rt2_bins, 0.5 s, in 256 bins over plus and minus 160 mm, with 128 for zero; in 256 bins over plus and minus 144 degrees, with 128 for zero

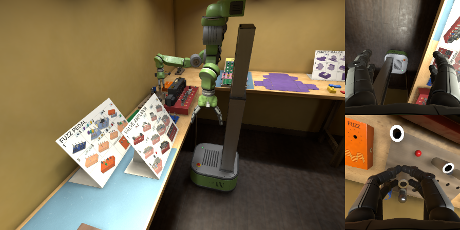R 541 -67 92, 0 0 -100, -35 94 0, 0, tips 19 -8 146, 18 5 146, -18 21 146, -18 -18 146. L 45 574 203, 0 0 -100, 99 12 0, 126, tips 18 74 147, 18 -74 147, -18 -74 147, -18 74 147. Base. Camera -44 1382 722, 28 -81 -51, -95 -30 -4

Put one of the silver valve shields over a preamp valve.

0 73 174 196 129 126 125 255 128 129 128 128 128 128 128 128 128 128 128 128 128 128 128 128 128 128 0 128 128 128 128 128 128 128 128 128 128 128 128 128 128 128
